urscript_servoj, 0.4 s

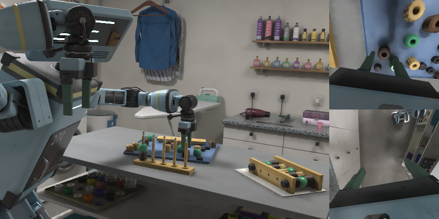R joints 40 122 19 118 134 -100 34, 308 -379 1193, 0 0 -100, 0 100 0, 110. L joints 102 65 -74 87 84 -92 3, 525 459 901, 0 -1 -100, 30 95 -1, 50. Torso joints 406. Base. Camera 644 -1252 1338, -13 98 -15, 99 14 4
servoj([0.6986, 2.1360, 0.3257, 2.0594, 2.3441, -1.7525, 0.5907]) # right
rq_move(0) # right
servoj([1.7715, 1.1360, -1.2870, 1.5141, 1.4659, -1.6001, 0.0551]) # left
rq_move(138) # left
set_torso([0.406])
set_base([0.000, 0.000, 0.0000])

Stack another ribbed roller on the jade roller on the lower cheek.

servoj([1.7249, 1.1296, -1.2949, 1.5026, 1.4479, -1.5472, 0.0496]) # left
set_base([0.000, 0.000, 0.0003])
